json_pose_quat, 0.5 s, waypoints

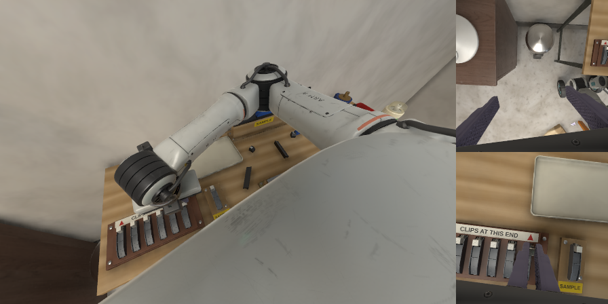R 347 -25 867, 25 -6 -97, -22 -98 1, 11. L 323 494 1125, 0 0 -100, 0 -100 0, 128. Base. Head -35 52. Camera 132 -43 1311, 50 -35 -79, -57 -82 0
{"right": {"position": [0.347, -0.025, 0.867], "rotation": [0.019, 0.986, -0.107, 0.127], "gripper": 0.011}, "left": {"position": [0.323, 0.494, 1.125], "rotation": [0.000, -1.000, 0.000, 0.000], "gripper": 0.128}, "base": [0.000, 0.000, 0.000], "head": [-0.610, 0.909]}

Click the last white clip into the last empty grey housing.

{"right": {"position": [0.349, -0.019, 0.864], "rotation": [0.015, 0.987, -0.096, 0.126], "gripper": 0.000}, "left": {"position": [0.323, 0.493, 1.125]}}
